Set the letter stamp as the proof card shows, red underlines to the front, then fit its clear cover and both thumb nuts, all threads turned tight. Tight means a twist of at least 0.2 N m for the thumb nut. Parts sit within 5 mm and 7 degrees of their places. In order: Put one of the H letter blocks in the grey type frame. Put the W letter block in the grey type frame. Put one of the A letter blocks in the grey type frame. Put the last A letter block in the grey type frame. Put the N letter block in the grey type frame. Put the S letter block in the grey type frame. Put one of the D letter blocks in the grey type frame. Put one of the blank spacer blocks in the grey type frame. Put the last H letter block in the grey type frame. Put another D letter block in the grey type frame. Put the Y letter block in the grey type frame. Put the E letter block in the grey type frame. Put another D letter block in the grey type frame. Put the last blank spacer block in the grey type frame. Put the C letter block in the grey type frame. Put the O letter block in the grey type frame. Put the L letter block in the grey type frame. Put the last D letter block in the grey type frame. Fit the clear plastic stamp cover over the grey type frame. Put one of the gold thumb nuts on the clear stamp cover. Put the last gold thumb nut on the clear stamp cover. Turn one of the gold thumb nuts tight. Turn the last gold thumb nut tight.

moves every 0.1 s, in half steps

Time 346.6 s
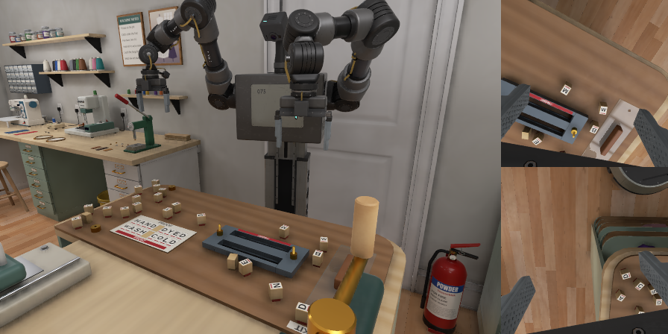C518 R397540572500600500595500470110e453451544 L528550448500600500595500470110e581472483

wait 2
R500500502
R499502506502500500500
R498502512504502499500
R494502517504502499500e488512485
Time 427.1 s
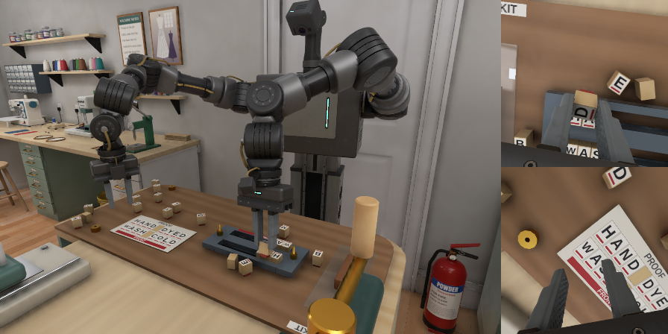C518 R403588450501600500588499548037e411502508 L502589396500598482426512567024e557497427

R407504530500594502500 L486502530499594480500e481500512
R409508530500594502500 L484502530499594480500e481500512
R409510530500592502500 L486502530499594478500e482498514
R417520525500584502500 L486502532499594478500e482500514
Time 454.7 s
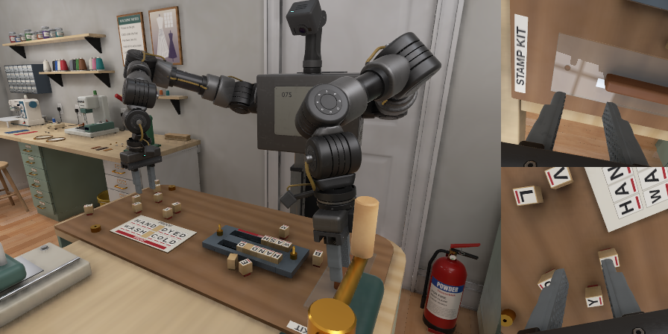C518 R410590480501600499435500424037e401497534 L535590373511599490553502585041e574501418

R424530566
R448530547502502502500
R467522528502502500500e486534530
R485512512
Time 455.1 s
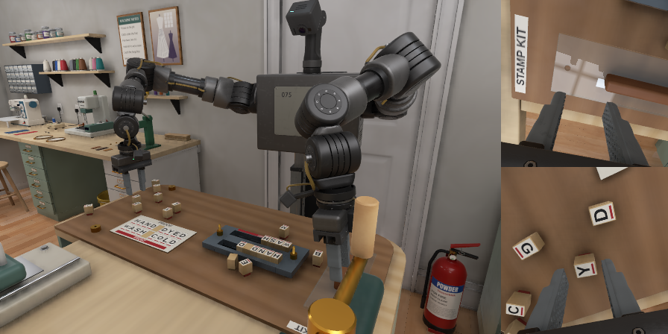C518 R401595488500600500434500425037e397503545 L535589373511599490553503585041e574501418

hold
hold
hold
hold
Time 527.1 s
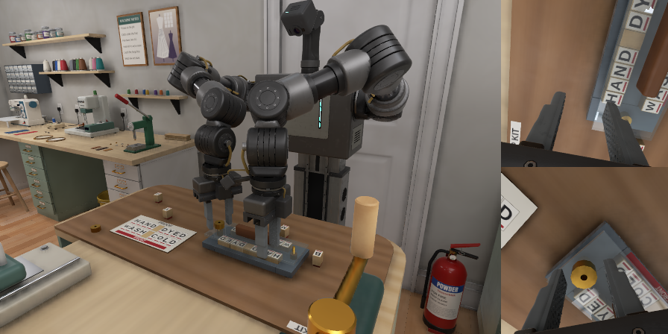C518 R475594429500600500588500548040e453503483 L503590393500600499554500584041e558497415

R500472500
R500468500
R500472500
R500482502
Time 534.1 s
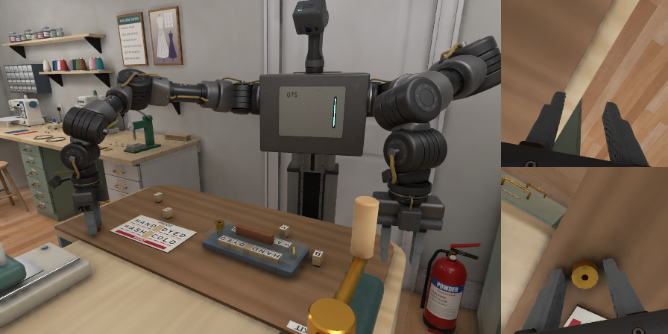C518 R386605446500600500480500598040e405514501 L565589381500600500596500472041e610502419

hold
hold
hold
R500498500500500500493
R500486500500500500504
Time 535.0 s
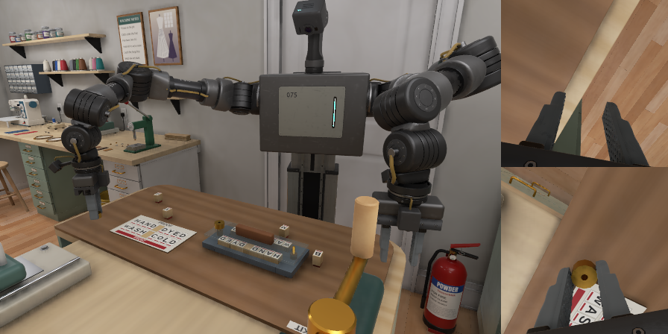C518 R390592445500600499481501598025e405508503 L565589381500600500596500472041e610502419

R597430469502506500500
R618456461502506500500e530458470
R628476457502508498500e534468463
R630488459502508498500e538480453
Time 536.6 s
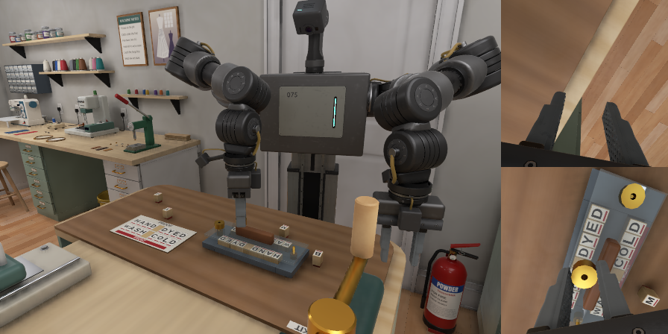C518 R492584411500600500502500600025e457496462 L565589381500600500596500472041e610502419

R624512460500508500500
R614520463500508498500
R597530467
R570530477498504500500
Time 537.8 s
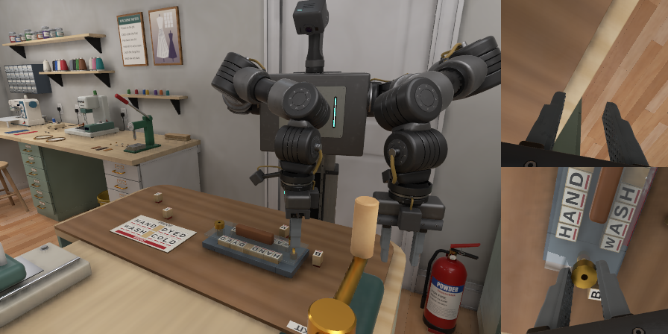C518 R518591402500600500507500600025e487506454 L565589381500600500596500472041e610502419

R498508500
R498508500
R500508500
R500508500
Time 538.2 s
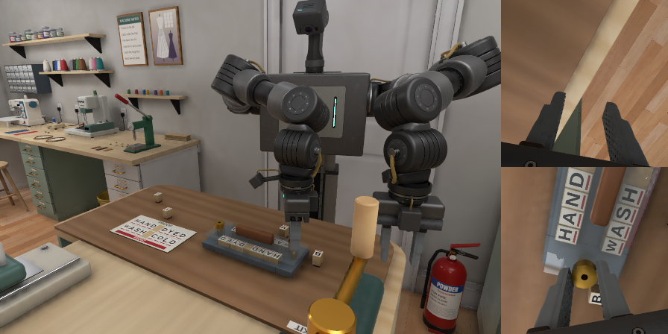C518 R518593402500600500507500600025e487507453 L565589381500600500596500472041e610502419

R500508500
R500506500
R500504500500500498515
hold
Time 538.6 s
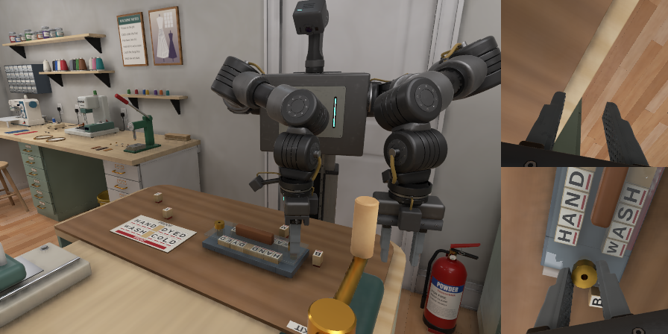C518 R518594402500600500507500600026e487508453 L565589381500600500596500472041e610502419

hold
hold
hold
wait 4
R498486502500496502500
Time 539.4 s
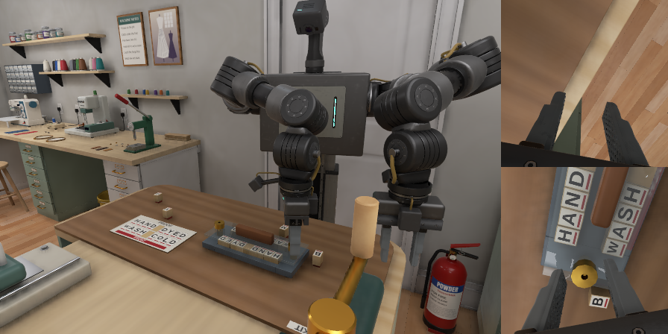C518 R518594402501600500507500600040e486508453 L565589381500600500596500472041e610502419

R495470505500488502500
R489460507500468500500
R479464513500446500500
R470476518500424500500
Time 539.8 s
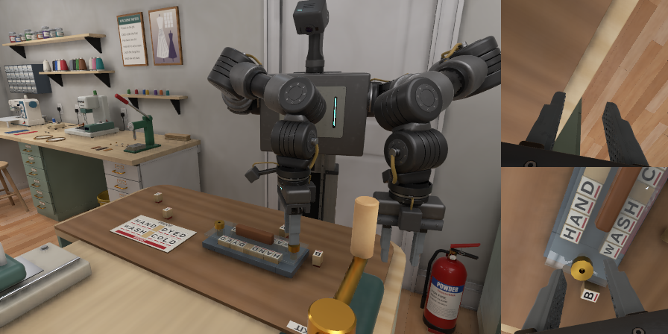C518 R516588403500600500487500599040e484502455 L565589381500600500596500472041e610502419

R464488521500410500500
R463496523502404500500
R463496523502404500500
R465496523500404500500e470462518
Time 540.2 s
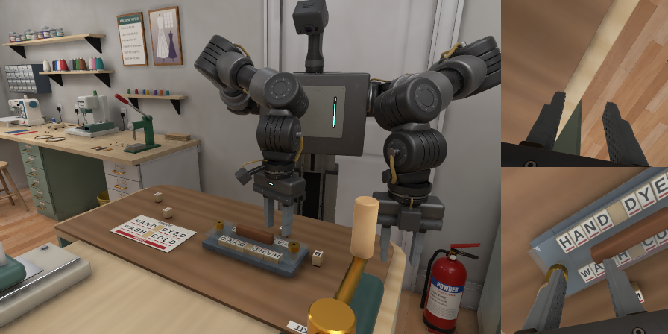C518 R509586408500600500429500570040e476495457 L565589381500600500596500472041e610502419

R465496523500404500500e472460520
R465498523500404500500e472468518
R463498523500404500500e464480515
R463500523502404500500e457494512
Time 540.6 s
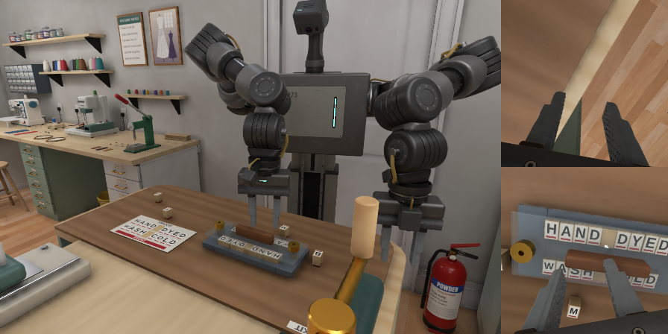C518 R503586412500600500402500518040e470489461 L565589381500600500596500472041e610502419

R462498521502404500500e459494511 L498500500
R462500521502402500500e459496513 L491498505
R465498523500404500500e464492515 L479498511
R465500525500402500500e462496515 L458496520
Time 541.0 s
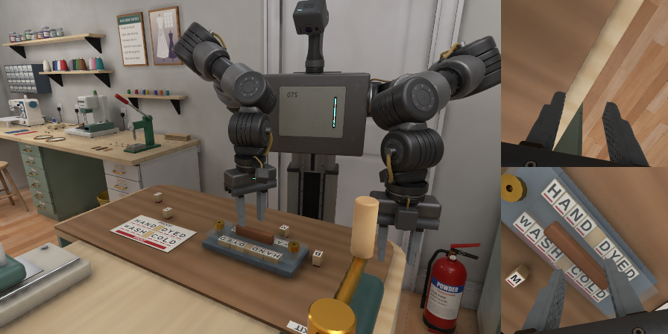C518 R494586417500600500417500445040e462488464 L563589382500600500596500472041e608502419

R465500523500404500500e459500513 L437494528
R463502523502402500500e459502513 L418494537
R462502521502404500500e462500515 L406494540
R463502523500402500500e464496517 L401498545
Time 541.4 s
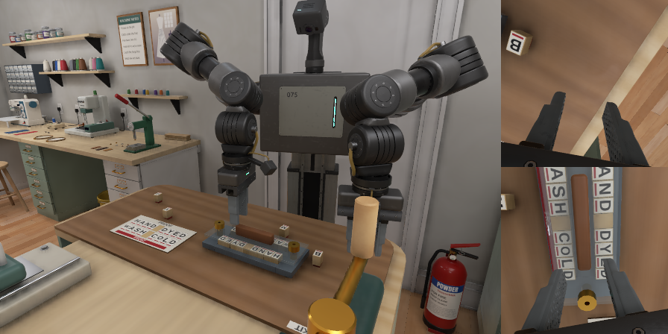C518 R487586421500600500470500404040e454487467 L548588388500600500596500472041e597502421

R465502523500404500500e462500517 L403500545
R463502523500404500500e464500517 L405502545
R465504523502404500500e470496518 L411504542
R468506520502414500500 L422504536
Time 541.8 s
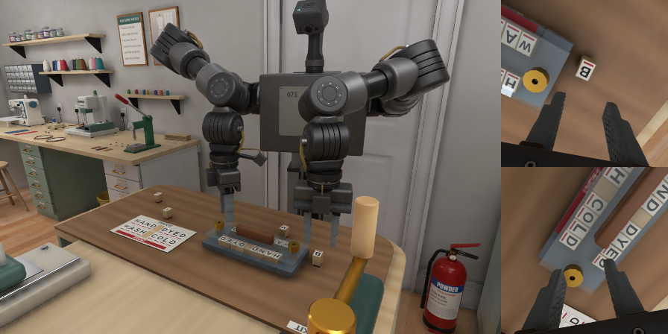C518 R479587426500600500536500407040e446487470 L529588397500600500596499472041e581503424

R472510518500424500500 L437504528
R481512512500446500500 L460504517
R487512508500466502500 L475502511
R496506502500484500500 L489502506
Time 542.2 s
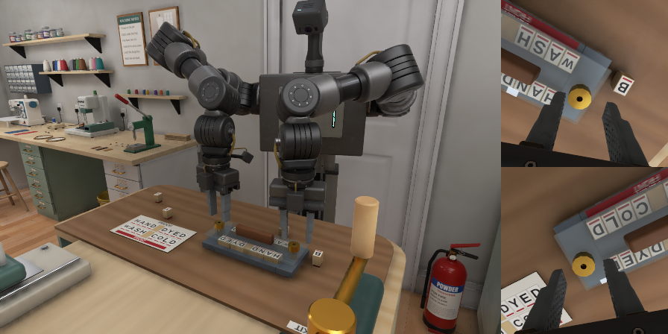C518 R475589429500600500571500429040e444486472 L519589402500600500596500472041e572505428

R500502500500494500500
R500500500
hold
hold
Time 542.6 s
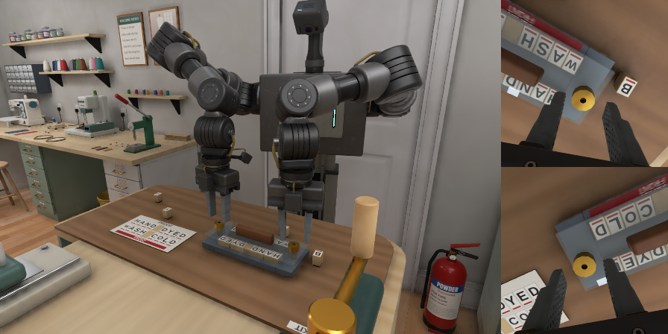C518 R475589429500600500573500431040e444486472 L518589402500600500596500472041e572505428

L500510500
L498520500
L498526500
L498522500
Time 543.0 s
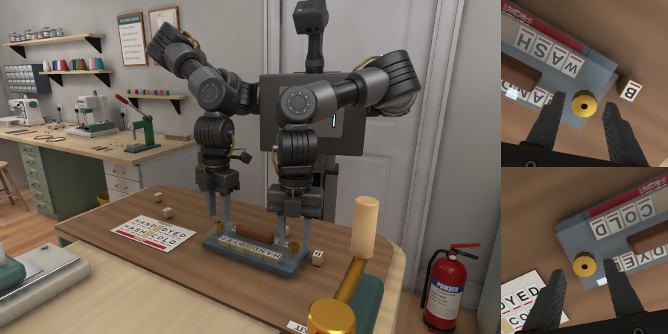C518 R475589429500600500573500431040e444486472 L518593402500600500596500472041e572507428

L500514500
hold
hold
L500500500500500500480
hold
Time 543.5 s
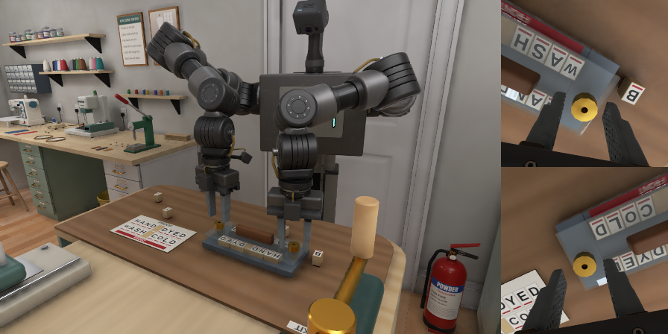C518 R475589429500600500573500431040e444486472 L518594402500600500596500472041e571509427

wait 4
L500500500500500500494
hold
hold
R500512502
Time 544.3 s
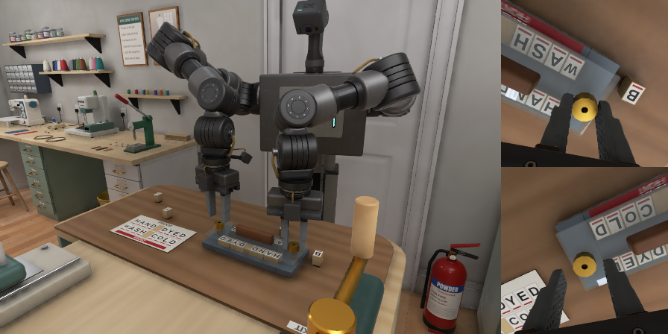C518 R475589429500600500573500431040e444486472 L518595402500600500596500472025e571509428

R500522502
R500526502
R500522500
R500514500
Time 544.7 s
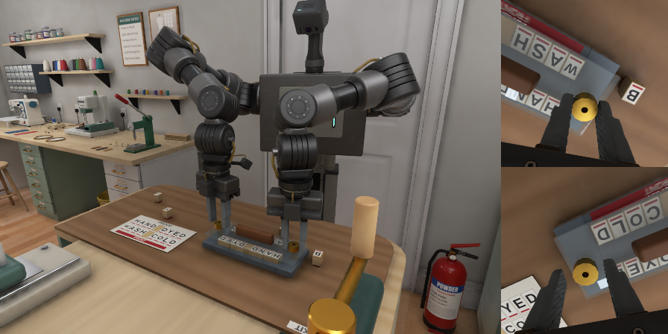C518 R475594429500600500573500431040e443489471 L518595402500600500596500472025e571509427

hold
hold
R502500500500500500480
hold
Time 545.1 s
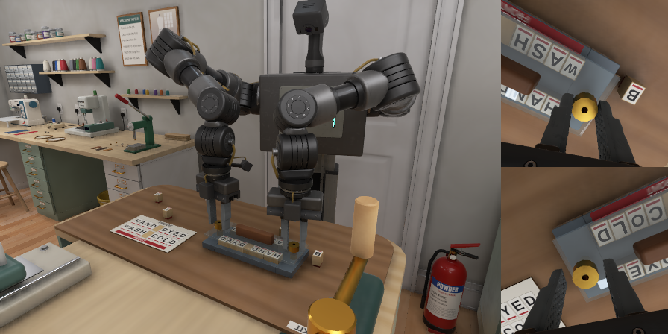C518 R475594429500600500573500431037e443490471 L518595402500600500596500472025e571509428

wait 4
R498500500500500500495
hold
hold
R498500500500550500490 L500500500500548500490
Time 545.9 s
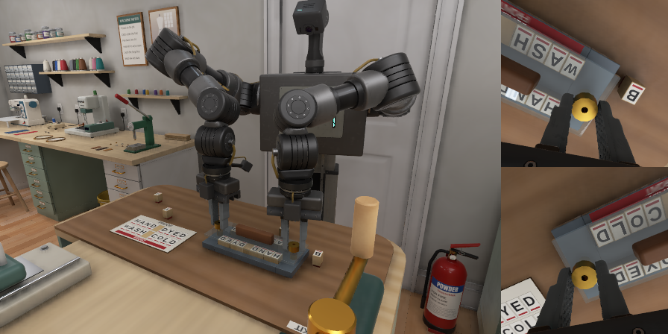C518 R475594429500600500571500430024e443490471 L518595402500600500595500470025e571509428

R500500500500598500500e478532499 L500500500500598500500e499474506
R500500500500624500500 L500500502500622500500
R498500500500624500500 L502498502500624500500
R498500500500626500500 L502498502500624500500
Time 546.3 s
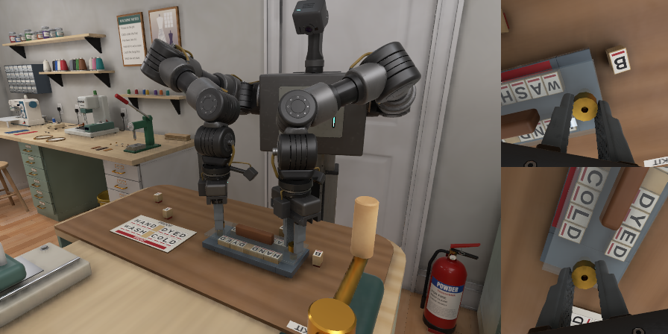C518 R475595429500600500505500400024e439496470 L518595402500600500551500414024e571504429

R498500500500624500500 L502498502500624500500
R498500500500624500500 L502498500500624500500e497486506
R498500500500624502500e494514499 L502498500500624500500e498498502
R498500500500626502500 L502498500498624500500e500500500
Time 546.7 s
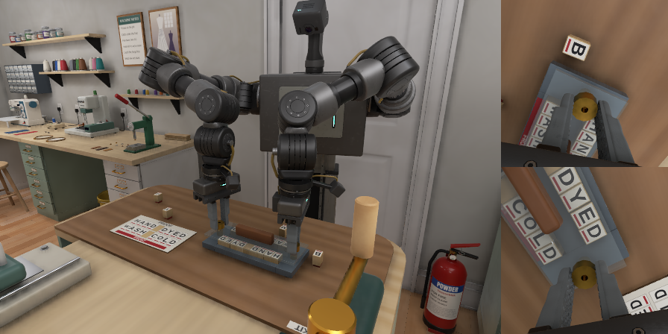C518 R475595429500600500420500440024e437500470 L518595402500600501457500410024e570501430

R498500500500626502500e496510499 L502498500498624500500e500498500
R498500500500626502500 L502498500500624500500e500498500
R498500500500626502500 L502498498498624500500e498498500
R500500500500624502500e498510498 L502498498498624500500e500500500
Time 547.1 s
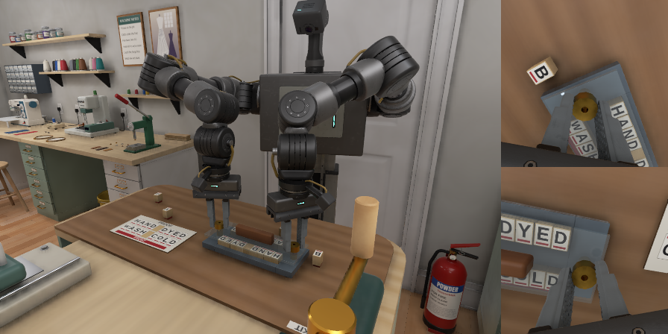C518 R475595429500600500403500523024e436503470 L518595402500600500403500475024e570501430

R500500500500624502500e502498500 L502498498498624500500e500504498
R500500500500626502500e504492499 L500498498498624500500e502502498
R500500500500626502500 L500500498500624500500e500502500
R500500500500624502500e504496499 L500500498500624500500e500498500
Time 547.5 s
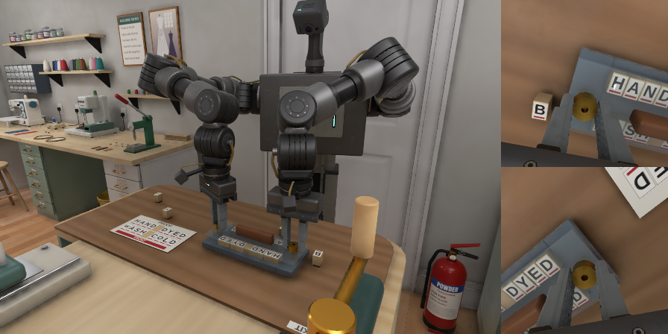C518 R475595429500600500455500590024e435504470 L518595402500600500418500557024e570502430

R500500500500626502500 L500500498500626502500e500494502
R500500500500626502500e504496499 L500500498500624502500e500494502
R500500500500626500500e502496500 L498500498500624500500e500500502
R500500500500624500500 L498500498500624500500e500502500
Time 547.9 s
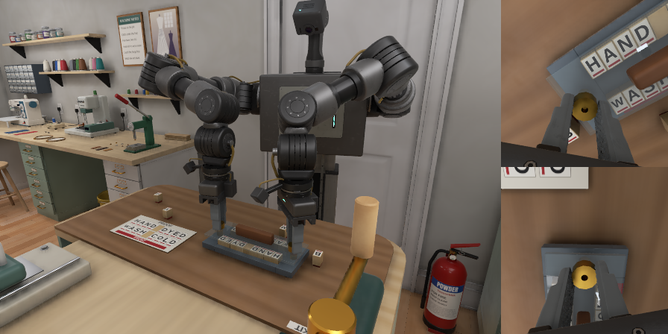C518 R475595429500600500540500592024e436503470 L518595402501600500491500600024e570501431

R500500500500626500500e500500500 L498500500500626502500e502500498
R500500500500626500500e502498500 L498500500500626502500e504500498
R500500500500622500500 L498500500500622502500e500498500
R500500500500624500500e498506500 L498500500500626500500
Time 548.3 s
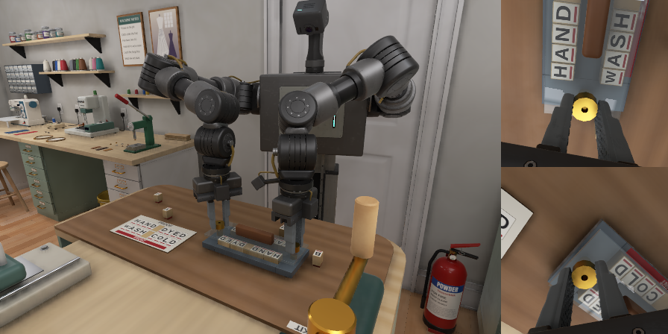C518 R475595429500600500596500528024e436504470 L518595402500600500571500571024e570501431

R500500500500616500511e502498500 L498500500500616500511
R500500500500574500500 L498500502500572500500
R500500500500520500500 L500500502500518500500
R500500500500452500500 L500500502500452500500
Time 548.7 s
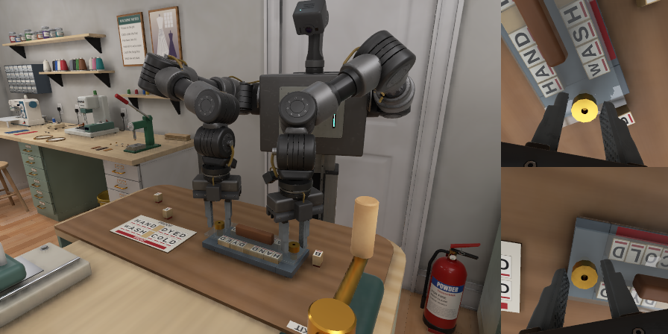C518 R475595429500600500599500490035e436503470 L518595402500600500592500540035e568498432

R500500500500404500500e508478501 L500498500500404500500
R500500500500380500500 L500498500500380502500
R500498500500374500500 L502500500500374500500
R502500502500374500500 L502502500500374500500
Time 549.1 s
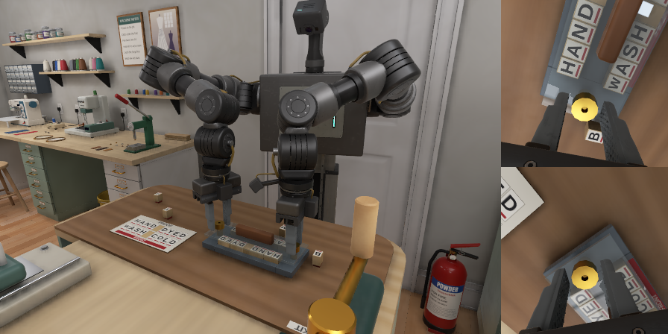C518 R475595429500600500574500567035e437500470 L518595402500600500532500595035e570503429

R500500500500374500500e514476500 L500500500500376500500
R500500500500376500500 L500500500500376500500
R500498500500376500500 L500500500500376500500e501516496
R502498502502374500500e506490499 L500500502500374500500e498506498
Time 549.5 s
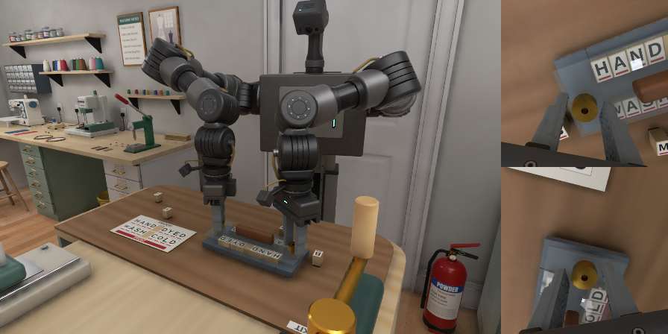C518 R475595429500600500496500600035e440495471 L518595402500600500448500585035e572508428

R500498500500374500500 L500498500500374500500e498498500
R500500500500376498500e500500500 L500500500500376500500e500500500
R498500500500376500500e498504500 L500502500500376500500e500502500
R498500500500376500500 L500500500500376500500e498496502
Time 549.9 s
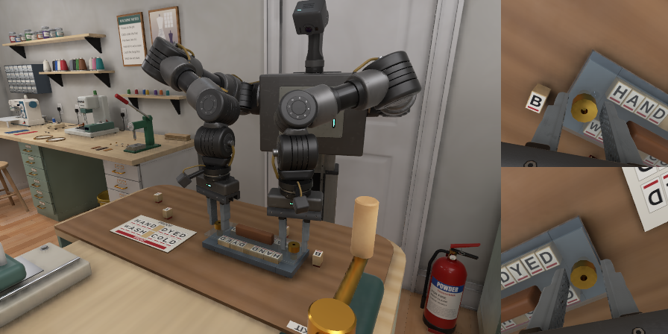C518 R474595429500600500421499561035e440495470 L518595402500600500401500514035e572508428

R500500500500374500500e498502500 L500498500500374500500e498498500
R502500500500374500500 L502498502500376500500e500500500
R500500500500376500500e496506501 L500500502500376500500e500502500
R500498500500376500500 L500500500502374500500e500502500
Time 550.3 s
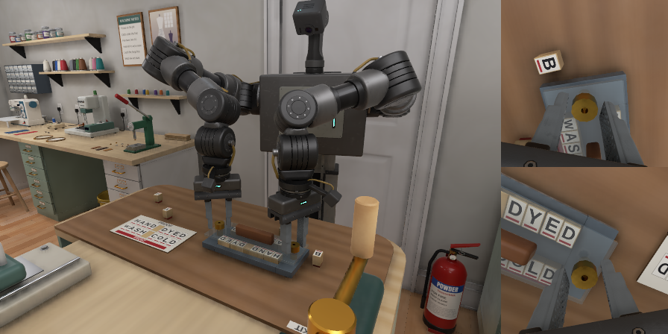C518 R475595429500600500402500478035e440495470 L518595402500600500425500433035e572508428

R500500502502376500500e496502501 L500500500500374500500e498498500
R500500500502374500500 L500500500500374500500e500498500
R500502500502374498500e498502500 L502500502500374500500e500500500
R500498498500374498500e496504502 L500498500500376500500e500502500
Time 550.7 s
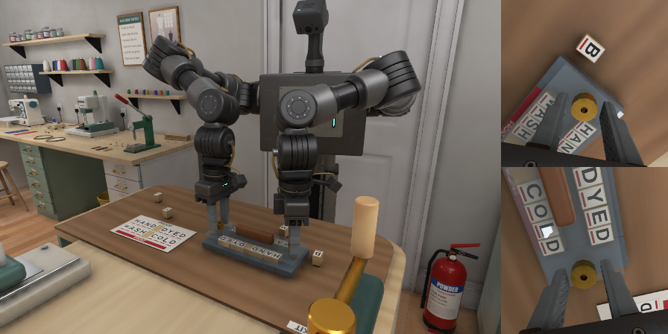C518 R475595429500600501455501411035e441494470 L518595402500600500505500400035e571508428

R500500502500374498500 L500500500500374500500e500502500
R500500502500376500500e498504500 L500500500500376500500e500500500
R500498500500376500500 L500500500500376500500e504506498
R502500500500374500500 L500500502500374500500
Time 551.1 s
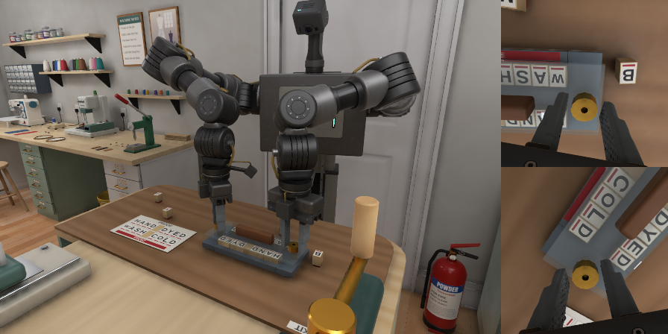C518 R474595429500600500541500409035e440495471 L518595402500600500580500440035e571509428

R500498498500384500481 L500500500500384500481e502508498
R502500500500424500500 L502500500500424500500
hold
R500500502
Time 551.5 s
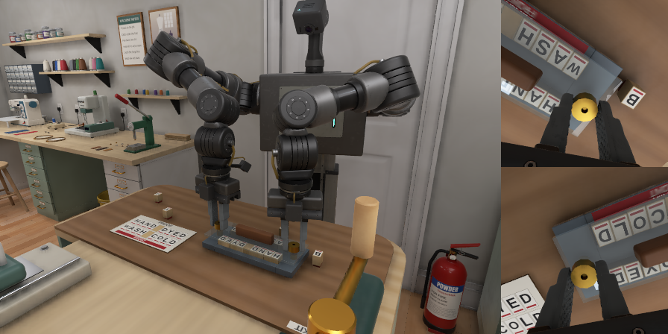C518 R475595429500600500576500435024e442492471 L518595402500600500598500481025e571510427

hold
hold
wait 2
R500500502502548500500 L500500500500548502500
R502500502502598500500 L500500500500598502500e499474506
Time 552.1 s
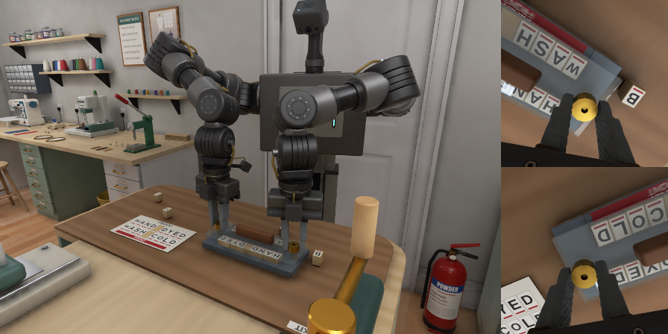C518 R475595429500600500569500427024e442492470 L518595402500600500595500470025e572509427

R500500502500624500500 L500500502500624500500
R500500502500626500500 L500500502500626498500
R500500502500626500500 L502498502500624500500
R500500500500626502500 L502498502500624500500
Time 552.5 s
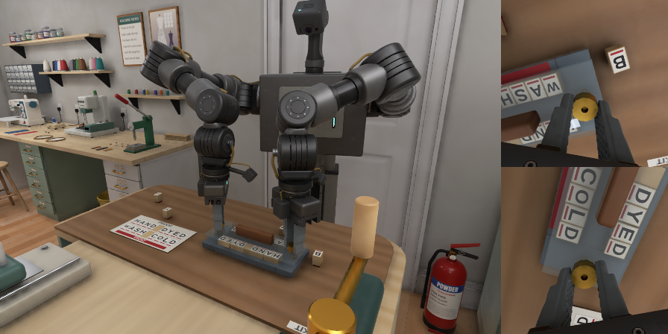C518 R475595429500600500488500401024e438498471 L518595402499600500538501408024e571504429

R500500500500626502500 L502498502498624500500e495482507
R500500500500626502500 L502498500498624500500e495490505
R500500500500626502500 L502498500500626500500e496496502
R500500500498626502500 L502498500498626500500e500498500
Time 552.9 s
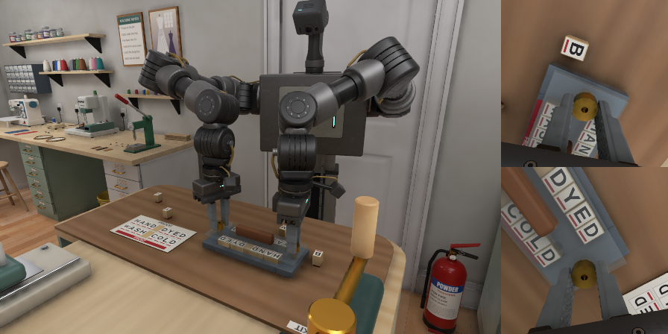C518 R475595429500600501416501446024e436502470 L518595402500600501454500411024e570501430

R500500500498628502500e498506500 L502498500498626500500e500502498
R500500500500628502500e502496500 L502498498498626500500e500500500
R500500500500626502500 L502498498498626500500e500498500
R500500500500624502500e500500500 L502498498498624500500e500498500
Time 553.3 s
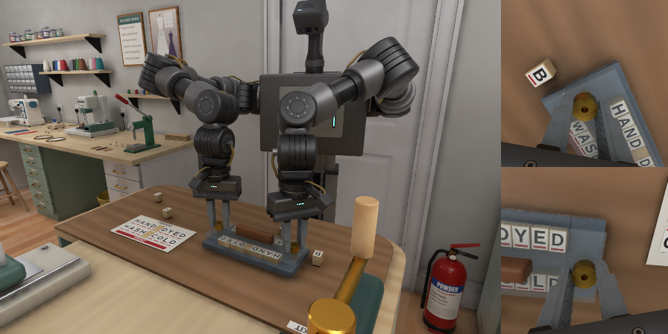C518 R475595429500600500405500532024e436504470 L518595402500600501402500480024e570501430

R500500500500626502500e502498500 L500500498498624500500e500498500
R500500500500626502500 L500500498498624502500e500498500
R500500500500628502500e502496500 L500500498500626502500e502498500
R500500500500620502500 L500500498500620500500e500502500
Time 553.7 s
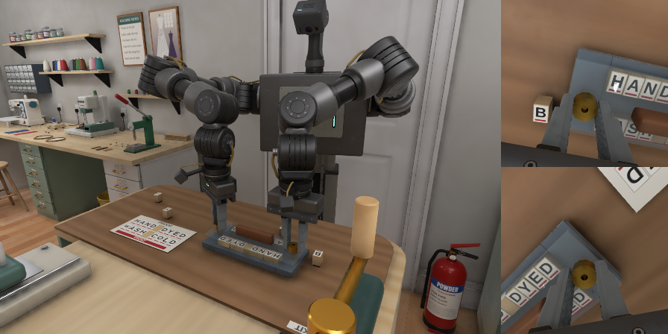C518 R475595429500600500464500593024e436504470 L518595402500600500422500562024e570501430

R500500500500594502500 L500500498500596502500
R500500500500562502500 L498500498500562502500e502498500
R500500500500546500500e502496500 L498500498500544500500e502504498
R500500500500542500500e506484501 L498498498500542500500
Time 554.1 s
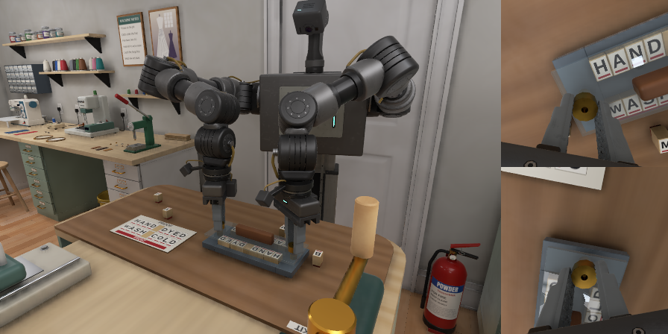C518 R475595429500600500517500599024e436504470 L518595402500600500464500593024e570501430

R500500500500540500500 L498498500500542500500
R500500500500546500500 L498500500500546502500e500498500
R500500502500574500500 L498500500500574502500e502500498
R500500502500604500500e500500500 L498500500500604502500e500502498
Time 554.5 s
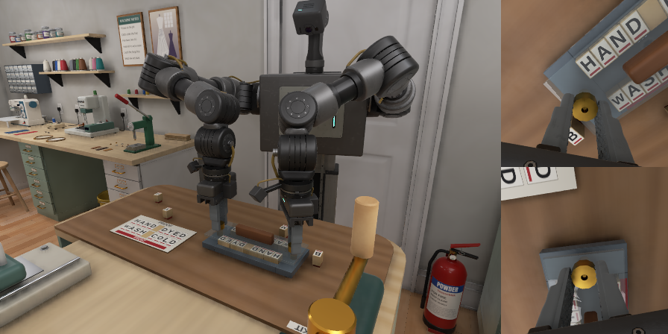C518 R475595429500600500551500586024e436504470 L518595402500600500501500600024e570501430

R500500502500622500500e502496500 L498500500500622502500e502502498
R500500502500626500500 L498500500500624502500e502504498
R500500502500626500500e498506500 L498500500500624502500
R500500502500618502511e502498500 L498500500500618502511
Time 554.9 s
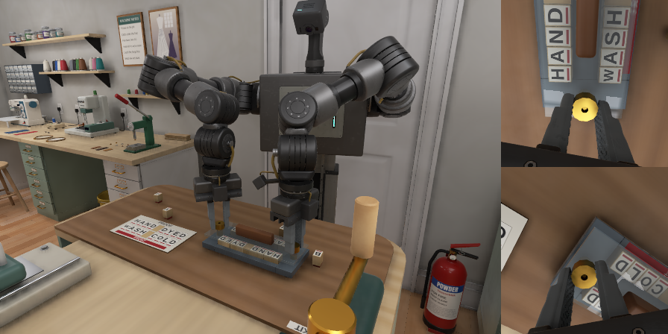C518 R475595429500600500599500516024e435504470 L518595402500600500576500565024e569500431

R500500502500574502500 L498500502500574500500
R500500502500520500500 L500500502500518500500
R500500500500452500500 L500498500500452500500
R500500500500402500500e508480501 L502498498500404500500
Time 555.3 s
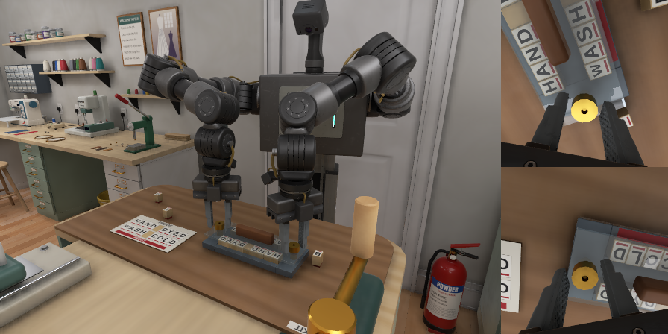C518 R475595429500600500599500488035e436504470 L518595402500600500591500541035e569499431

R502500500500378500500 L500500500500378500500
R500498500500376500500 L502502500500374500500
R500498500502374500500e512476500 L500500502500374500500
R500498500502374498500 L500500500500376500500
